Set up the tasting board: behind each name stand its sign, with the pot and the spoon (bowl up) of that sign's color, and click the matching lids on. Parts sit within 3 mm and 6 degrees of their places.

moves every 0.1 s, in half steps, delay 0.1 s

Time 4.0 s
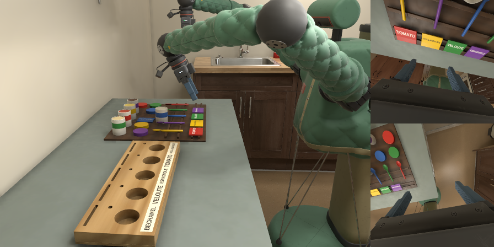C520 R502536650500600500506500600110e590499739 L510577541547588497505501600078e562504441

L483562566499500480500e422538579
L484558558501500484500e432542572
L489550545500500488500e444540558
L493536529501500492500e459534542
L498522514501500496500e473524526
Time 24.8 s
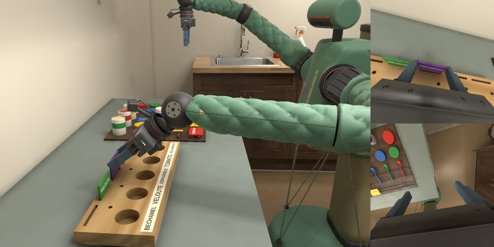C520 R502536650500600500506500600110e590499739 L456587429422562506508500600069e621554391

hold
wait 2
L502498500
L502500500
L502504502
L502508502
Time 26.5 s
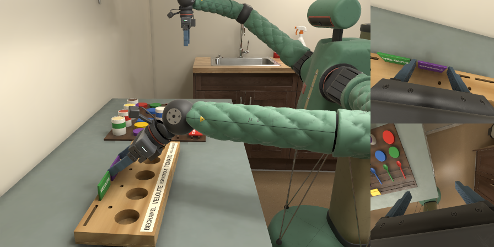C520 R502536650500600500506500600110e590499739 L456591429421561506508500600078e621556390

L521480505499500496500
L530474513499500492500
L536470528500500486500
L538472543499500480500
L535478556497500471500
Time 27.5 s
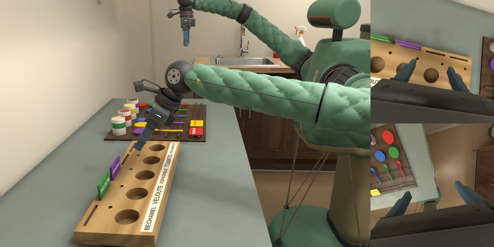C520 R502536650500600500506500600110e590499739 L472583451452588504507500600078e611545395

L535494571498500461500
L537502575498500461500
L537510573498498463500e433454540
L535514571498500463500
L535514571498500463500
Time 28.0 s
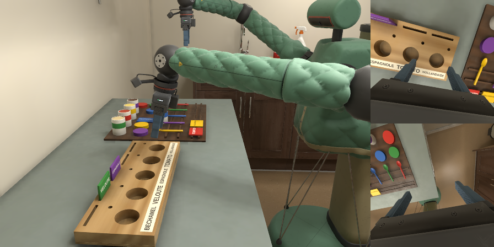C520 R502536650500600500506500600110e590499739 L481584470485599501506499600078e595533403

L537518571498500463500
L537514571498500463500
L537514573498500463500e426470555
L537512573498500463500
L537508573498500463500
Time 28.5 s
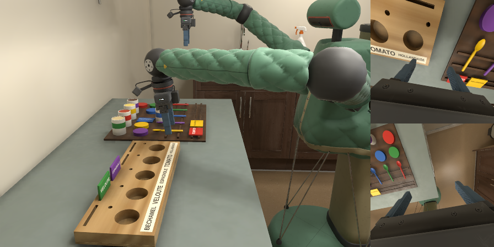C520 R502536650500600500506500600110e590499739 L490589488517599499506499600078e582528412

L535508571498500463500
L535510571498498463500
L534510568498498465500e434496558
L531510562497500469500e440494557
L525510549498500475500
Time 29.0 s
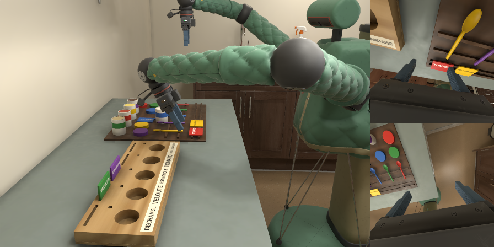C520 R502536650500600500506500600110e590499739 L500592508552585497506500600078e564524428

L517508533501500482500
L512506516500500490500
L507504507
hold
L502498500
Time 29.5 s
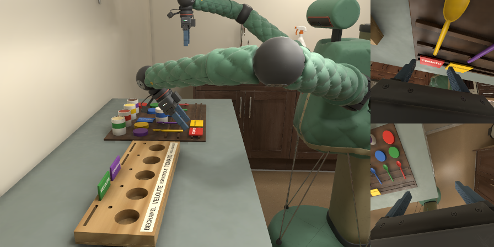C520 R502536650500600500506500600110e590499739 L503595515561579496506500600078e560525431

hold
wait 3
L502498498
hold
L502498498
hold
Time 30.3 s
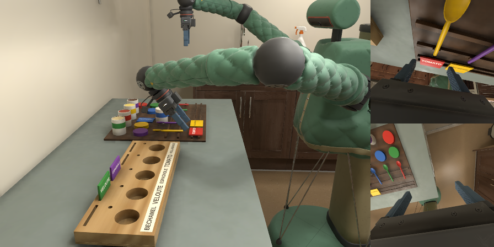C520 R502536650500600500506500600110e590499739 L503595514561579496506500600078e560526431

hold
hold
L508506501
L514514500
L516518499
L516516499
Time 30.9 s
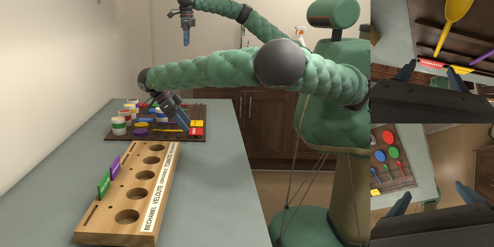C520 R502536650500600500506500600110e590499739 L504598514561579496506500600078e560527430

L514514498
L512510500
L508504499
L504500501
hold
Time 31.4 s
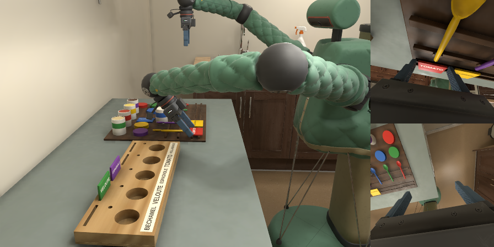C520 R502536650500600500506500600110e590499739 L507601514561579496506500600078e561528429

L502498500500500500460
L502496500500500500460
L502496500500500500460
L502496500500500500460
L502496500500500500490
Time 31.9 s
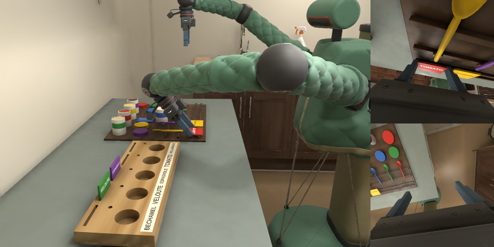C520 R502536650500600500506500600110e590499739 L507601514562579496506500600069e561529429

L502494500500500500490
L500488498500500502490e492494509
L495480491501500508500e502490502
L490472484502500514500
L482468475503500521500
L473468465502500527500
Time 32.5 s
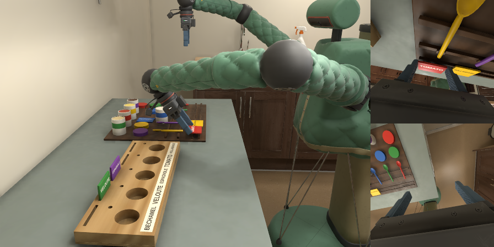C520 R502536650500600500506500600110e590499739 L505598512557582497506500600069e564526427

L469470456501500533500
L465474454502500535500e535494473
L463476452502500537500e535500473
L463478452502500537500e533508473
L461480451502502537500
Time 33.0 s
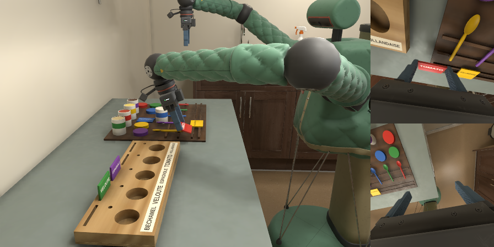C520 R502536650500600500506500600110e590499739 L495590499527596499506499600069e578526416

L460480449502502537500
L460480449502500537500
L462478449502500537500
L462478449500500536500e534516475
L461478451500500536500e534514477
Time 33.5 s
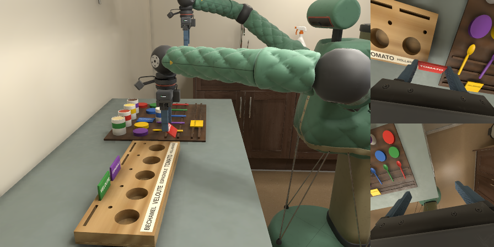C520 R502536650500600500506500600110e590499739 L485586486496600501507499600069e588530408

L461478451502500537500
L462478449502500537500
L462484449502500537500
L461490451502500537500
L461498451502500537500
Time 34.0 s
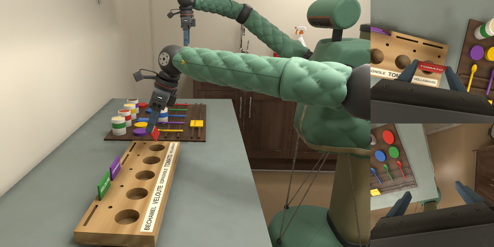C520 R502536650500600500506500600110e590499739 L472581470459591503507500600069e602540399

L463502452502500537500
L463508452502500537500e531530483
L463510452502502539500e531528485
L469510456502502535500
L474512463501500529500
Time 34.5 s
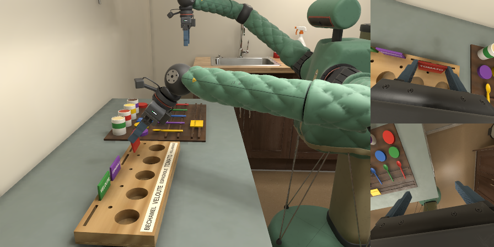C520 R502536650500600500506500600110e590499739 L461584456431572506508500600069e612549394

L482510475501500520500
L490508484502500512500
L495504493501500506500
L500502500
hold
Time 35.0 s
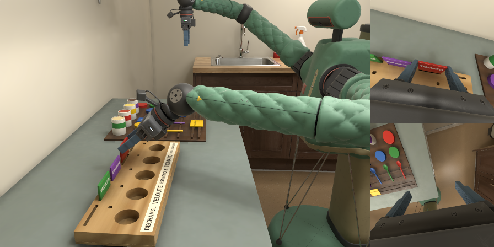C520 R502536650500600500506500600110e590499739 L457587451422562507508500600069e615552392

hold
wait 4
L501494504
hold
hold
hold
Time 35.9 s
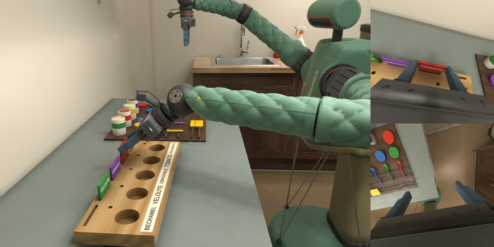C520 R502536650500600500506500600110e590499739 L457587451422562506508500600069e615552392

L504500501
L504502501
L502504502
L502508502
L502510502
L504510501
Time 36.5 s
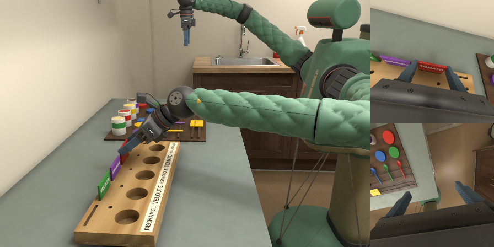C520 R502536650500600500506500600110e590499739 L457589451422562506508500600069e615553392

L504506501
L502504502500500502510
L502500502500500502509
hold
hold
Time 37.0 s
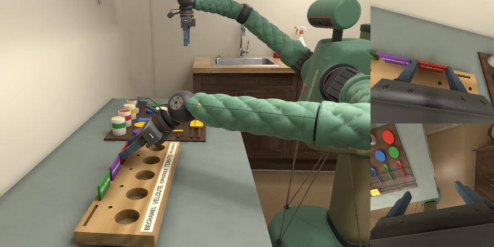C520 R502536650500600500506500600110e590499739 L457592451421561506508500600078e615553392

hold
L508490501
L514484502500500498500
L521478507501500496500
L528474515499500494500
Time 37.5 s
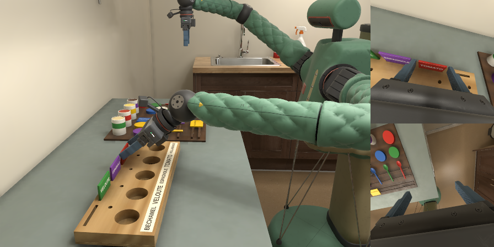C520 R502536650500600500506500600110e590499739 L459590451422562506508500600078e616554392

L534472528498500486500
L538474543498500477500
L537480557499500471500e461460516
L534484566497498467500
L535482572496498463500
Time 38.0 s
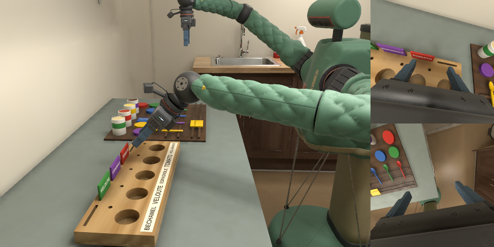C520 R502536650500600500506500600110e590499739 L467585459432573506508500600078e614550393

L535486574498500461500
L535486572498500461500
L535490571498500463500e430446541
L535496571498500463500e432446544
L535500571498500463500
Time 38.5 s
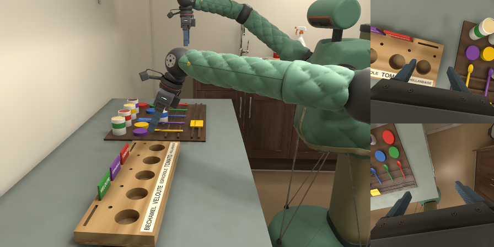C520 R502536650500600500506500600110e590499739 L477582481465594503507499600078e595533403

L535508571498500463500
L535514573498500463500
L535518573498500463500e426470555
L537518573496500461500e426470559
L537514571496500463500e428478559
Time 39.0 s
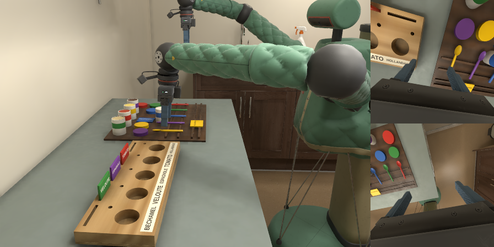C520 R502536650500600500506500600110e590499739 L486586500499600501507499600078e579525416

L537512571498500463500e430486560
L537512573498498463500e429490563
L535510573498500463500e429494565
L535510572498500463500e428500567
L536510569498500463500e433504566
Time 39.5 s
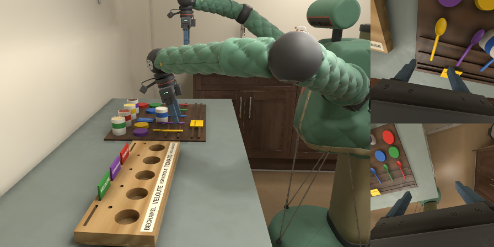C520 R502536650500600500506500600110e590499739 L496590519534594498506500600078e562522431

L534510566500500465500e437508565
L531510562499498467500
L525510547498498475500
L519510533499500484500
L509506518500500490500
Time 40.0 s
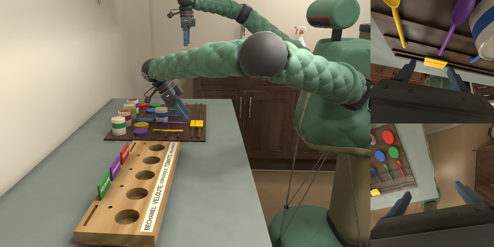C520 R502536650500600500506500600110e590499739 L503594535559581497505500600078e551523443

L505504505
hold
hold
hold
hold
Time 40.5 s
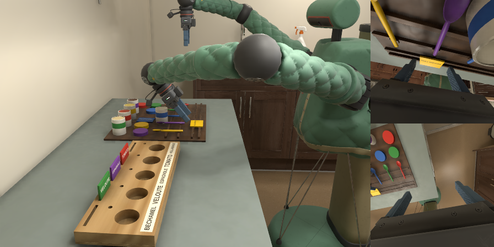C520 R502536650500600500506500600110e590499739 L504595537562579496505500600078e550524443

hold
L500498498
hold
L502498498
hold
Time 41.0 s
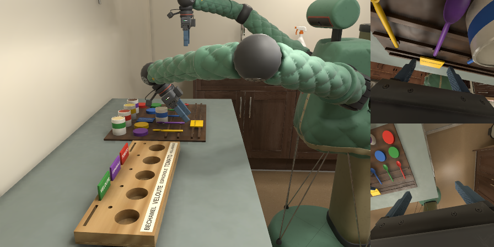C520 R502536650500600500506500600110e590499739 L503595536562579497505500600078e550524443

hold
hold
hold
hold
hold
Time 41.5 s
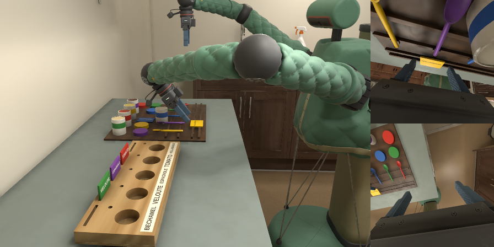C520 R502536650500600500506500600110e590499739 L504595536562579497505500600078e550524443

hold
hold
hold
hold
L508506499
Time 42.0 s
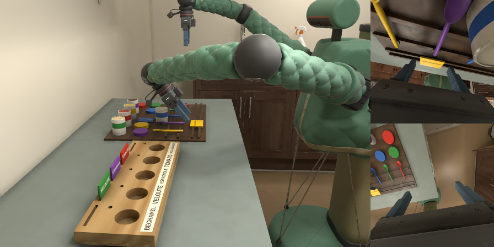C520 R502536650500600500506500600110e590499739 L504595536562579497505500600078e550524443

L514514498
L518518499
L518518499
L516516499e493508505
L512510498
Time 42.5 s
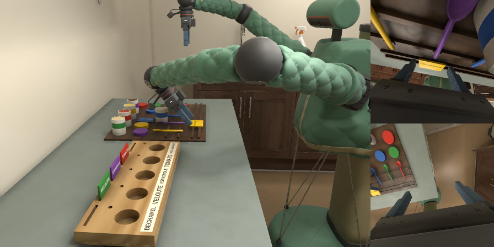C520 R502536650500600500506500600110e590499739 L507600536562579497505500600078e551526441

L506504499
L504502501
hold
hold
L502498498500500500460
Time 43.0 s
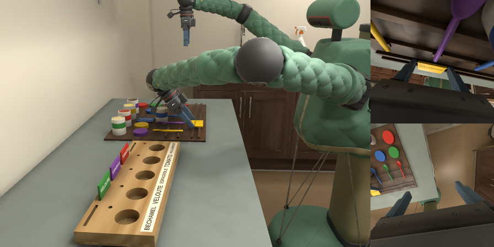C520 R502536650500600500506500600110e590499739 L508601536562579497505500600078e551526441

L502496498500500500460
L502496498500500500460
L502498500500500500490
L502498500500500500490
L502492500500500502490
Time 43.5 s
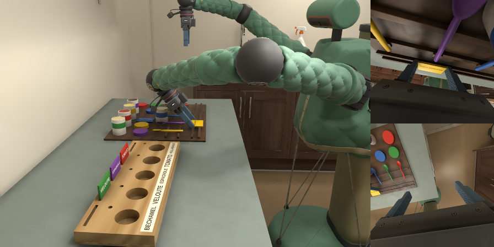C520 R502536650500600500506500600110e590499739 L508601536562579496505500600069e551526441

L500488498
L495480491501500506500
L489474482502500512500
L480468470502500523500
L474466463501500529500
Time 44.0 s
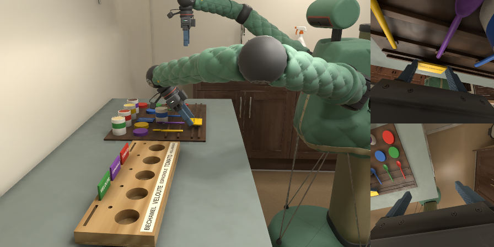C520 R502536650500600500506500600110e590499739 L506597533556583497505500600069e555524437

L469468456503502533500e531486473
L465474452502502535500e535488469
L464478450502500537500e536496467
L461478451502500537500
L460478449502500537500
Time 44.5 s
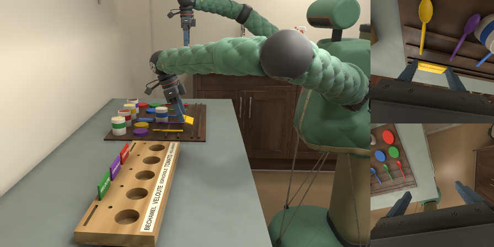C520 R502536650500600500506500600110e590499739 L498591522530595499506499600069e564521429

L462482449502500537500
L462480447502500537500
L460478447502500537500e538508468
L462480449502500537500
L460478449502500539500
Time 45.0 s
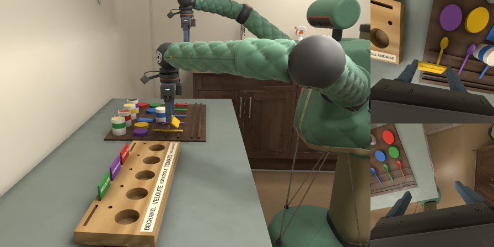C520 R502536650500600500506500600110e590499739 L486586508496600501506499600069e577524417

L462478449502500537500
L462480449502500537500
L462484449502500537500
L461490451502502537500e532526475
L463498452502502537500
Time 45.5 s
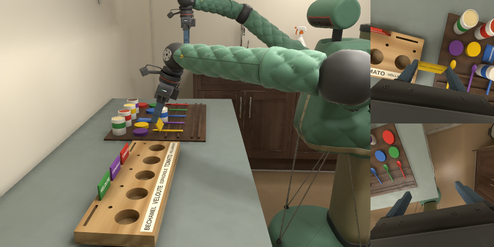C520 R502536650500600500506500600110e590499739 L474581492459591504507499600069e592532405

L463504452502500537500
L464508450502500537500
L465510452502500537500
L467510454502500535500
L474510463501500529500
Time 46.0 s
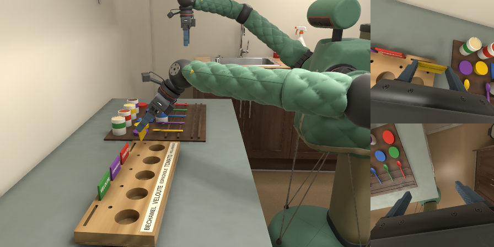C520 R502536650500600500506500600110e590499739 L464584479433574506508500600069e601542399

L482510475501500520500
L490508486500500514500
L497504493
L500502498
hold
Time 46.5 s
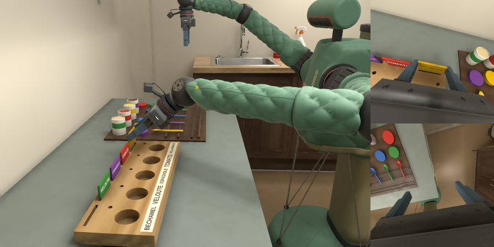C520 R502536650500600500506500600110e590499739 L459587473422562506508500600069e606548396

hold
hold
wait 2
L503496505e487492506
Le487492506
hold
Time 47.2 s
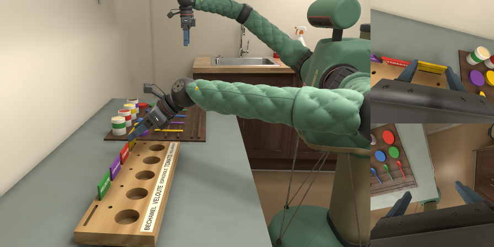C520 R502536650500600500506500600110e590499739 L459587473422562506508500600069e605547396

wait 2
L502498502
L502500502
L502504502
L502508502
L504510503
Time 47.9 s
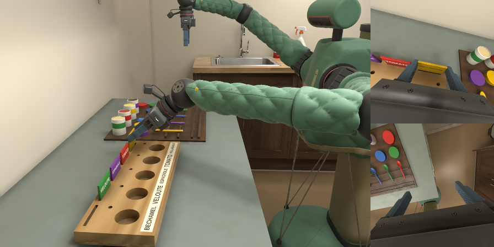C520 R502536650500600500506500600110e590499739 L459589473422562506508500600069e605548396

L504510501
L502506500
L502502502500500500510
L502500502500500500509
hold
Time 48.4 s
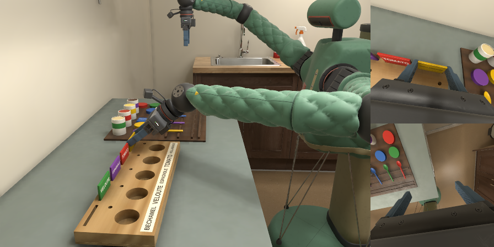C520 R502536650500600500506500600110e590499739 L459591473422562506508500600069e605548396

hold
L504494503
L508490501
L512486502
L519480507500500498500
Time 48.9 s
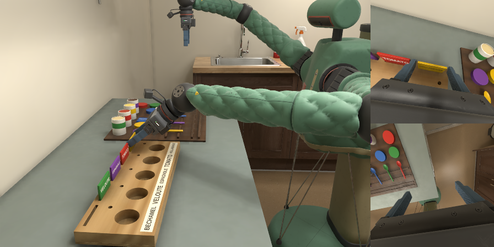C520 R502536650500600500506500600110e590499739 L460591473422562506508500600078e606549396

L525472518499500494500
L528470537498500486500e478470513
L530472555498500477500e460458522
L526474575499500471500e438450535
L521480584497500467460e421438548
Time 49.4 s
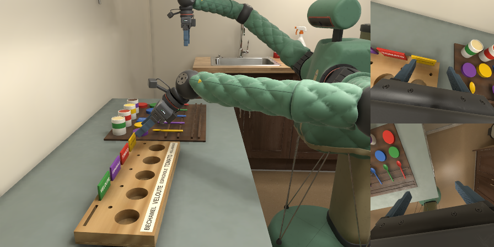C520 R502536650500600500506500600110e590499739 L466585482430572506508500600078e600541399

L518484592498500463460
L520484592498498463460
L520486592498498463460e414442567
L521490593498500463480e413444575
L521492595496500463500e412452579
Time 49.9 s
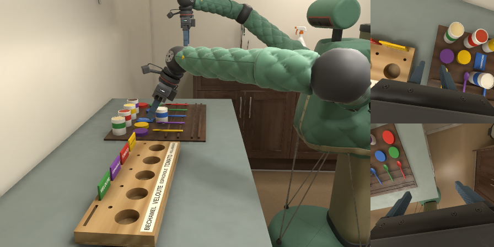C520 R502536650500600500506500600110e590499739 L471582504455589504507499600030e584528411

L521498593496500463500e414462583
L521500597498500461500e415468588
L521500595498500463500e417476590
L521500595498500463500e421482590
L521500593498500463500e422490593
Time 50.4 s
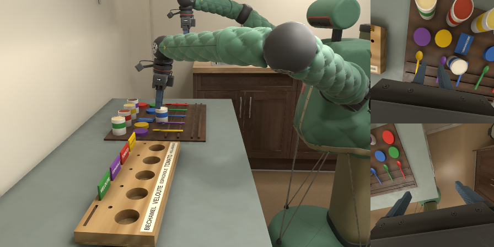C520 R502536650500600500506500600110e590499739 L476582530489599501507500600028e563517432

L523498595498500463500e424498597
L521498593498500463500e428506596
L521500593498500463500e429512598
L520502590498498463500e433518599
L520510586498498463500e435528599
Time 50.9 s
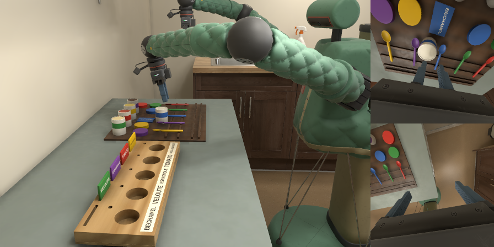C520 R502536650500600500506500600110e590499739 L481582556524597498506500600028e545515456

L519520580500500465500e441538592
L519532570499500467500e446546584
L516540561499500469500e451554577
L511538544498500475500e459554564
L509532530499500482500e472540548
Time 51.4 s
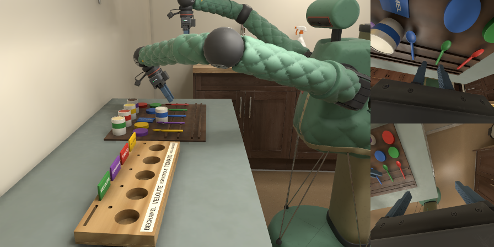C520 R502536650500600500506500600110e590499739 L486589577554584497506500600028e531523478

L508520513e481528531
L503508505501500496500
hold
L502500498
hold
